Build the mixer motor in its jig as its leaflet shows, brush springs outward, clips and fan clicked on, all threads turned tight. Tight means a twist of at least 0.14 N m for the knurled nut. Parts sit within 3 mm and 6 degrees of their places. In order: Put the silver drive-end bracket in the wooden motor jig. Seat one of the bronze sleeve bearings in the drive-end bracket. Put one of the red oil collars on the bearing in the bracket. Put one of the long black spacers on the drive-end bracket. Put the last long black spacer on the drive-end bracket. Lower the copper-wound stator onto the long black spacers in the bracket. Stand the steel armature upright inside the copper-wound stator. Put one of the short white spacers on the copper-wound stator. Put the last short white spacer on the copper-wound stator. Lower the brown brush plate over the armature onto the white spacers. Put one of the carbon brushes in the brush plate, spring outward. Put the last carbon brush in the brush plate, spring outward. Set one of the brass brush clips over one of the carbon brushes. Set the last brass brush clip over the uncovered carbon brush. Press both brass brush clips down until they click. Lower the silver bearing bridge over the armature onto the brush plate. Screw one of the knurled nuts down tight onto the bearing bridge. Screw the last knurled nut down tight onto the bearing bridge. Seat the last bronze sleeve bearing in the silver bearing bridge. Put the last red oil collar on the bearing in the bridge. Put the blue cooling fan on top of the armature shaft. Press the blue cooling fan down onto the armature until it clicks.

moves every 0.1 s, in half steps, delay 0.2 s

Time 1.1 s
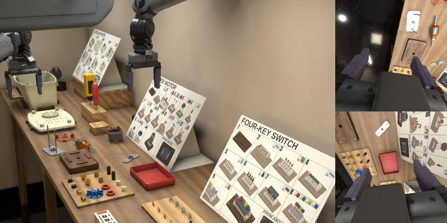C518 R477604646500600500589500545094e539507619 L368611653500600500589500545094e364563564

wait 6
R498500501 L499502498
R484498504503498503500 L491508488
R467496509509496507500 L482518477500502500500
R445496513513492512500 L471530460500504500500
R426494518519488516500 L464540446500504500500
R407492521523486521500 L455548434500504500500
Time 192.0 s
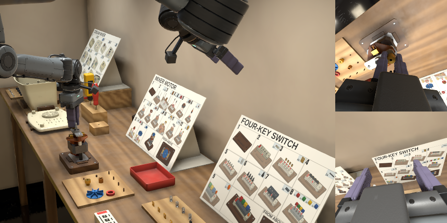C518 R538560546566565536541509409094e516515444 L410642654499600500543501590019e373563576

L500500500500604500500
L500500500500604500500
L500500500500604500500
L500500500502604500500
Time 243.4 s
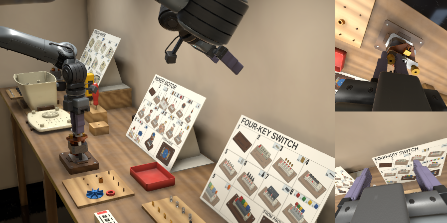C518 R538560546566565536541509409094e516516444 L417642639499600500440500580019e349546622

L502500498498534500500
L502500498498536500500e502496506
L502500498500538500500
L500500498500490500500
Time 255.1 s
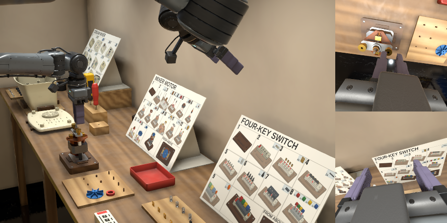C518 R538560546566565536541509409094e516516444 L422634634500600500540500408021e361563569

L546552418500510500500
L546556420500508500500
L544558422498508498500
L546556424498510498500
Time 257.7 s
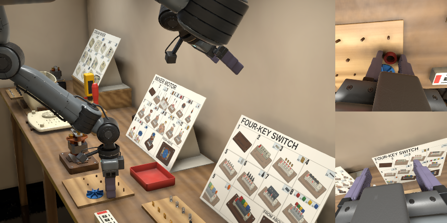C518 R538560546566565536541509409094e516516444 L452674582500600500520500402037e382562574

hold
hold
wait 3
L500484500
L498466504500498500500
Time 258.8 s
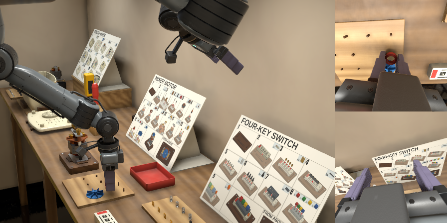C518 R538560546566565537541509409094e516516444 L449665586500600500532500405026e373563572

L452450582500434500500
L452448582502432502500
L452448582502434502500
L452448582500434502500
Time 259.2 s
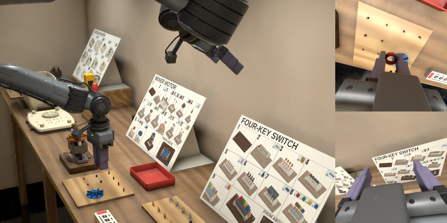C518 R538560546566565537541509409094e516516444 L440655601500600500567499426026e364563567

L452450582500434500500
L454450582500434500500
L454450582500434502500
L454452584500434502500
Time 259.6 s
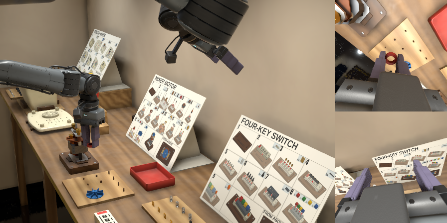C518 R538560546566565537541509409094e516516444 L430643619500600500595499468026e364563564

L452462584500432502500
L452474584502432500500
L461500570502444500500
L472524551500458502500
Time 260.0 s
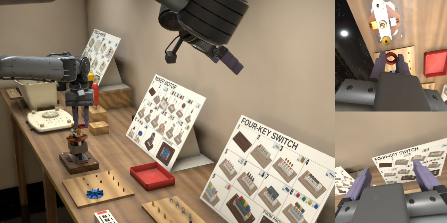C518 R538560546566565537541509409094e516516444 L419634638500600499598500520026e368563568

L485532527500478502500
L496528510
L500518500
hold
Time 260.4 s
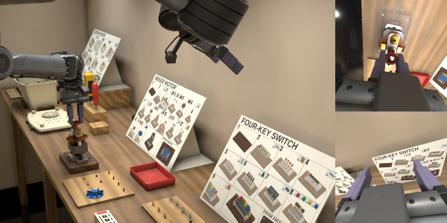C518 R538560546567565537541509409094e516516444 L414638647500600499590501544026e374563571

L500500500
hold
hold
hold
L500502500500498500500
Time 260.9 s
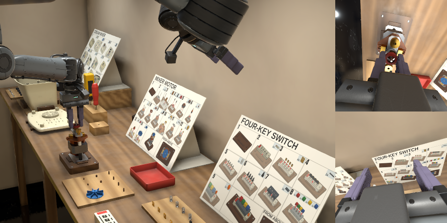C518 R538560546566565536541509409094e516516444 L414640647500600500590500544026e374563571

L500504500
L500504500
L500504500
L500504500
L500504500
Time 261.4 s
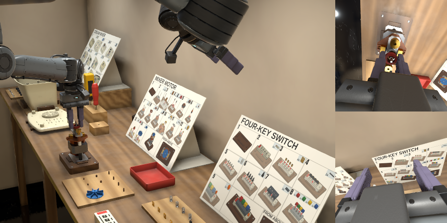C518 R538560546566565536541509409094e516516444 L414640647500600500589500545026e374563571

L500506500
L500508500
L500508500
L500506500
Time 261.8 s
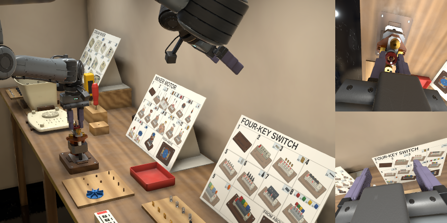C518 R538560546566565536541509409094e516516444 L414642647500600499589501545026e375563571

L500504500
hold
hold
L500502500500500500510
L500502500500500500507
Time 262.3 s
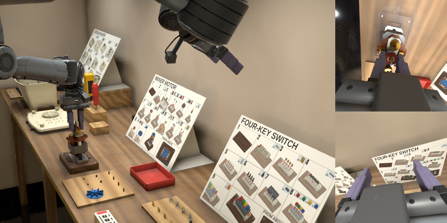C518 R538560546566565536541509409094e516516444 L414642647500600500589501545026e375563571

hold
hold
hold
hold
L500492500
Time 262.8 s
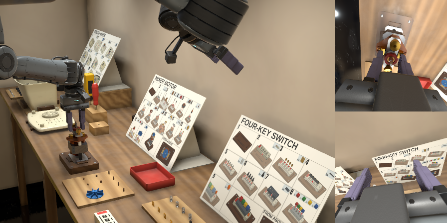C518 R538560546566565536541509409094e516516444 L414643647500600500589501545033e375563571

L500478500
L500464496500504500500
L505452486500510500500
L514462465500524500500
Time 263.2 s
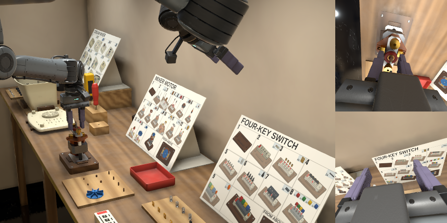C518 R538560546566565537541509409094e516516444 L414638647500600500590501544033e373563571

L523494435500544500500
L532522415500558500533
L534538412500560500500
L532544417500556500500
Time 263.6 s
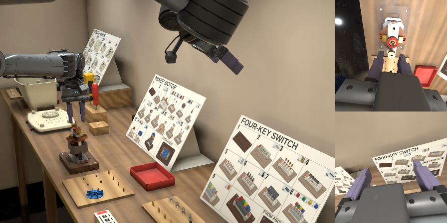C518 R538560546566565536541509409094e516516444 L418635636499600500598501521033e365563565

L530550417498556498500
L532552419498556498500
L532552419500556500500
L530552421500554500500
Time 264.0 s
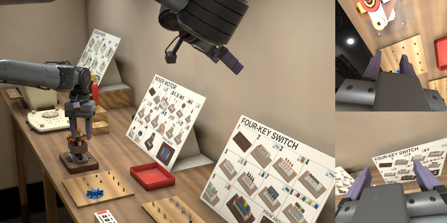C518 R538560546566565536541509409094e516516444 L426646616500600500596500471064e361562561

L530552419500554500500
L532552419500556498500
L532552421498556498500
L527548427498550500500
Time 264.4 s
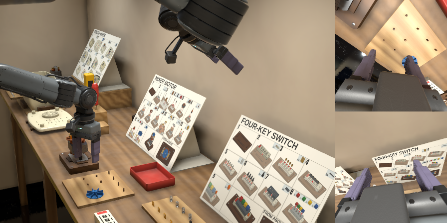C518 R538560546566565536541509409094e516516444 L432657600499600501579501438066e360562563

L525540435500544500500
L518530451500534498500
L512520469498522498500
L507512482498512500500
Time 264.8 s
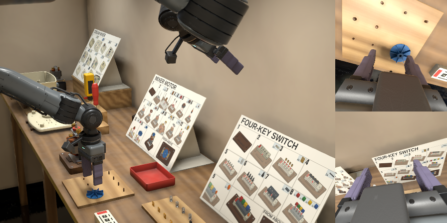C518 R538560546567565536541509409094e516516444 L438667585500600501551501414066e364563567

L504504492500504500500
hold
hold
hold
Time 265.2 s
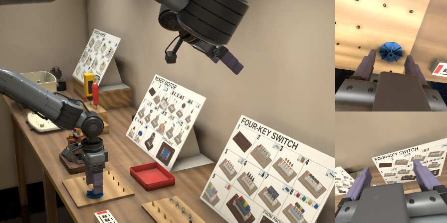C518 R538560546566565536541509409094e516516444 L439669581500600500544500410066e365563567

L500512500
L500524500
L502526500
L500520500
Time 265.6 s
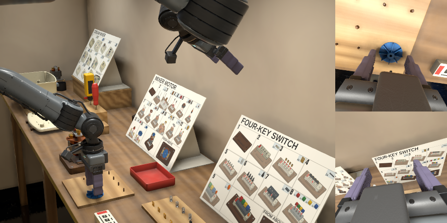C518 R538560546567565536541509409094e516516444 L439671581500600500544500410066e367563567

L498512502
hold
L500500500
L500500498500500500478
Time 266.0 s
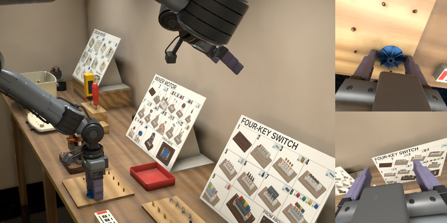C518 R538560546566565536541509409094e516516444 L439674581500600500544500410066e369563568

hold
L500500500
hold
hold
hold
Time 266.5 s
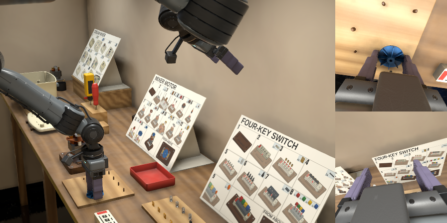C518 R538560546566565536541509409094e516516444 L439674581500600500544500410055e369563568

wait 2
L500486502
L498470506
L491458522
L484450539
L477446559
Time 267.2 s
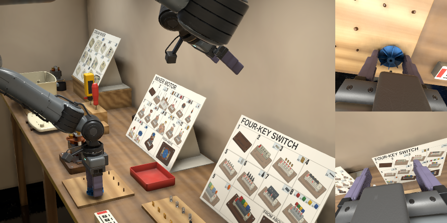C518 R538560546566565536541509409094e516516444 L438669583500600500544500410055e365563567

L473444571
L472444575
L470444575
L470444577
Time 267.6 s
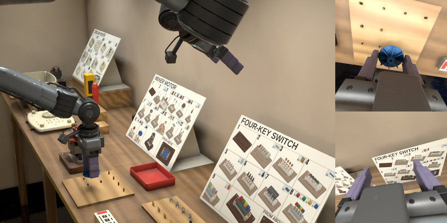C518 R538560546566565537541509409094e516516444 L433658596500600500544500410055e356562568

L470442577
L472442575
L472444575
L470450579
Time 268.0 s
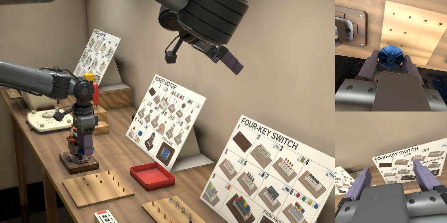C518 R538560546566565537541509409094e516516444 L426643615500600500544500410055e354562566

L470456581
L468466583
L468478585
L470494577
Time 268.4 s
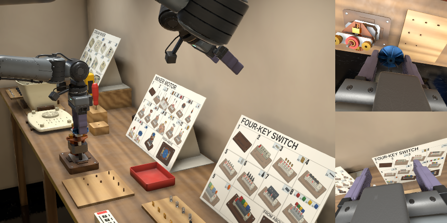C518 R538560546566565536541509409094e516516444 L419633632500600500544500410055e360563566

L477506563
L484514539
L493516520
L498512506
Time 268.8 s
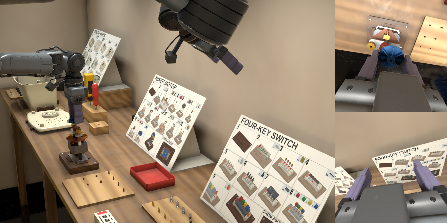C518 R538560546567565537541509409094e516516444 L414633646500600500544500410055e365563572

hold
hold
hold
hold
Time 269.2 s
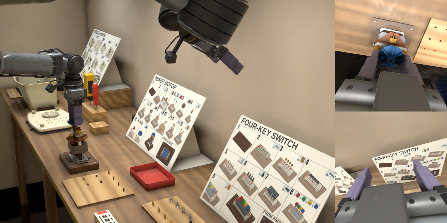C518 R538560546566565536541509409094e516516444 L414635647500600500544500410055e365563573

L500504500
hold
L500504500
L500504500
L500504500
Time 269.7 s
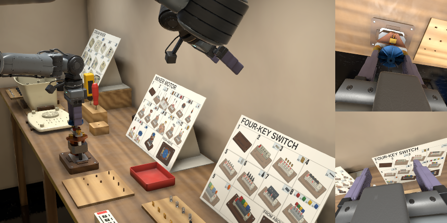C518 R538560546566565536541509409094e516516444 L414636647500600500544500410055e365563574

L500504500
L500506500
L500508500
L500510500
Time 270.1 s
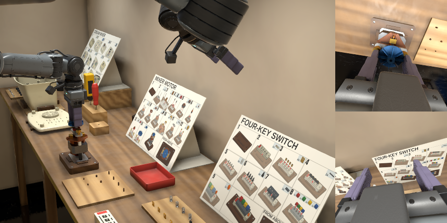C518 R538560546566565536541509409094e516516444 L414637647500600500544500410055e365563574

L500510500
hold
hold
hold
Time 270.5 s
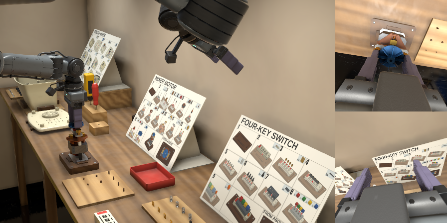C518 R538560546566565537541509409094e516516444 L414638647500600500544500410055e365563574

L500504498500500500510
L500502498500500500509
hold
hold
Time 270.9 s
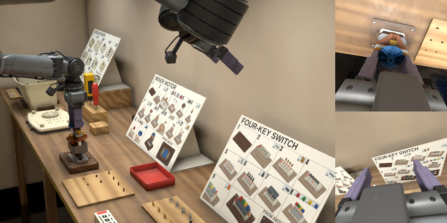C518 R538560546566565536541509409094e516516444 L414638647500600500544500410055e365563574

hold
hold
hold
L498490500
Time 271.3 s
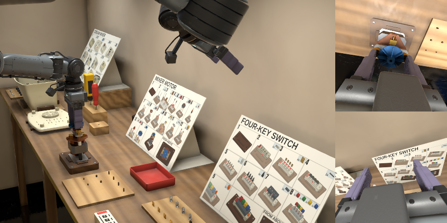C518 R538560546566565536541509409094e516516444 L414638647500600500544500410064e365563574

L498482500
L500480500
L502484500
L500490500
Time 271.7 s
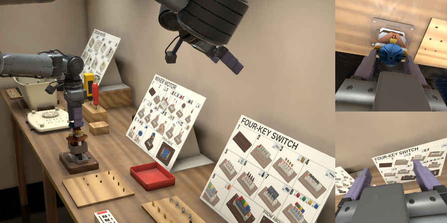C518 R538560546566565536541509409094e516516444 L414635647500600500544500410064e365563573

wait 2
L502500500500500500460
L500500500500500500460
L500500500500500500460
hold
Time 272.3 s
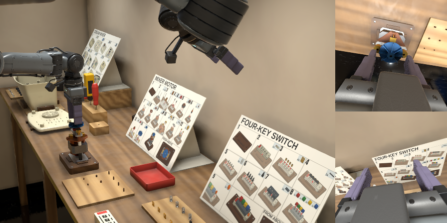C518 R538560546566565536541509409094e516516444 L414634647500600500544500410064e365563573

hold
L500500500500500500460
L500500500500500500471
hold
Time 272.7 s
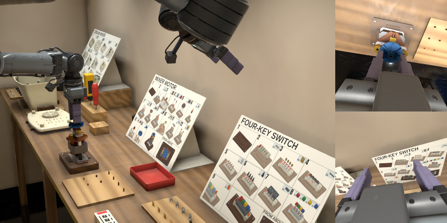C518 R538560546566565536541509409094e516516444 L414634647500600500544500410024e365563573

hold
hold
hold
L500508500
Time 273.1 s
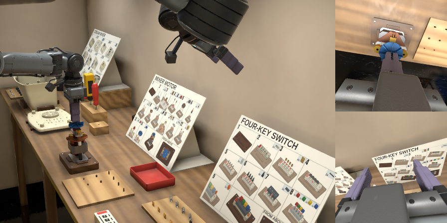C518 R538560546566565536541509409094e516516444 L414634647500600500544500410003e365563573

L500514500
L500516500
L498520500
L498520498
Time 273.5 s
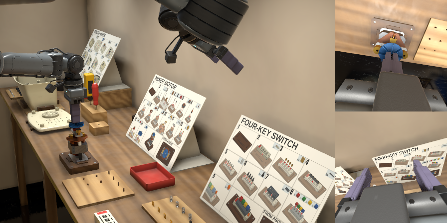C518 R538560546566565537541509409094e516516444 L414635647500600500544500410003e365563573

hold
hold
L500508498
L500496498
L500484500
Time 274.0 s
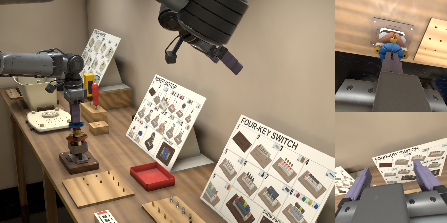C518 R538560546566565536541509409094e516516444 L414635647500600500544500410003e365563573

L498470500502500500540
L492458496500500500540
L482450491500500500540
L465450482500500500540
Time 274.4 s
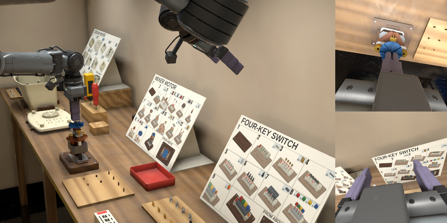C518 R538560546566565537541509409094e516516444 L413631647500600500544500410003e366563571

L447456473500500500540
L445466471500498500540
L453472476500500502540
L467480484498500502540
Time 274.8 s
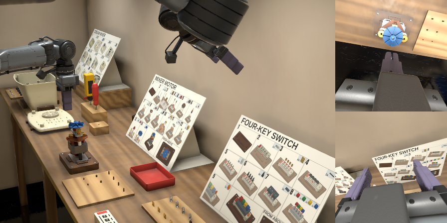C518 R538560546566565536541509409094e516516444 L405620642501600501545500410003e365562560

L478486491498500500540
L490494496500500500540
L496498498500500500540
L498500500500500500540
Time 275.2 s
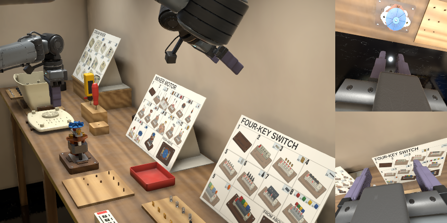C518 R538560546566565536541509409094e516516444 L398616639500600500545500411040e366561555

L500500500500500500540
hold
hold
hold
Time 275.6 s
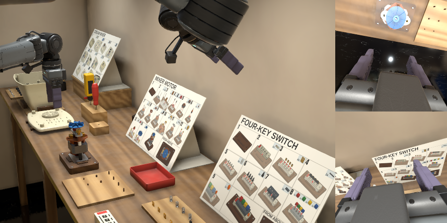C518 R538560546566565536541509409094e516516444 L398616639500600500545500410090e367561555

hold
hold
hold
hold
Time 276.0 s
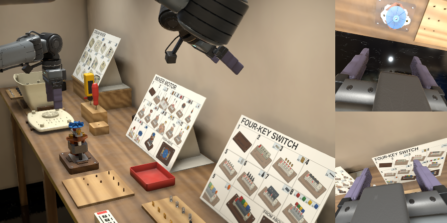C518 R538560546566565536541509409094e516516444 L398616639500600500545500410094e366561555

hold
hold
hold
hold
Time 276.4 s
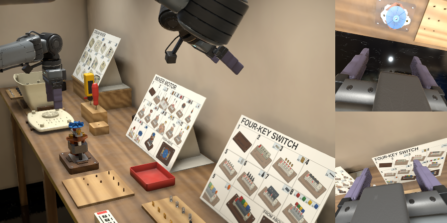C518 R538560546566565536541509409094e516516444 L398616639500600500545500410094e366561555

done
